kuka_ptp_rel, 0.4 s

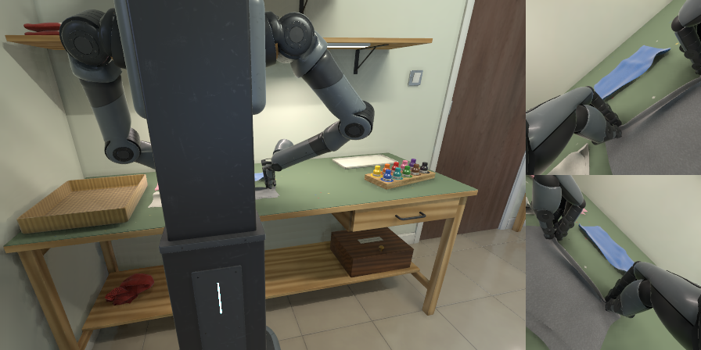R joints -4 49 -45 98 1 -31 50, 454 -246 20, 2 1 -100, 98 22 2, 0, tips 16 40 125, 24 51 125, 6 51 125, -13 48 121. L joints 22 12 -73 76 -15 -61 85, 468 -62 19, 2 -2 -100, -100 4 -2, 0, tips 16 -37 125, 24 -52 125, 6 -50 126, -13 -48 121. Torso joints 810. Base. Camera -621 -20 489, 92 -17 -36, -19 -98 -2

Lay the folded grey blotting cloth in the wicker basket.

R: PTP_REL {A1 -0.01, A2 0.29, A3 0.05, A4 0.41, A5 0.22, A6 -0.20, A7 -0.02}
R: GRIP(0.5)
R: SET_thumb({thumb_x 0.9, thumb_y 1.3, thumb_z -0.4})
R: SET_index({index_x -0.1, index_y -1.4, index_z -0.5})
L: PTP_REL {A1 -0.01, A2 0.10, A3 0.11, A4 0.41, A5 0.10, A6 -0.28, A7 -0.22}
L: SET_thumb({thumb_x 0.8, thumb_y -5.8, thumb_z -4.3})
L: SET_index({index_x -1.1, index_y 3.5, index_z -1.5})
L: SET_middle({middle_x 0.0, middle_y 1.9, middle_z -1.3})
